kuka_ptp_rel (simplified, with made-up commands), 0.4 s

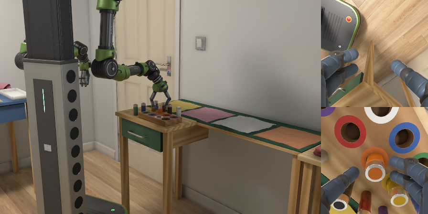R joints 7 -15 105 -32 -64 -125, 402 -315 854, 0 0 -100, -57 82 0, 41, tips 0 -30 146, 12 28 146, -12 29 147. L joints -12 -25 129 -21 -70 -147, 360 200 953, 0 0 -100, 94 34 0, 45, tips 0 32 146, 12 -30 147, -12 -30 147. Torso joints 744. Base. Camera -1338 -1252 1337, 86 46 -24, 47 -88 0

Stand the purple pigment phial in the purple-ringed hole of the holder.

R: PTP_REL {A1 -0.59, A2 0.20, A3 4.99, A4 0.89, A5 -4.75, A6 -2.36}
R: GRIP(41.6)
L: GRIP(45.7)
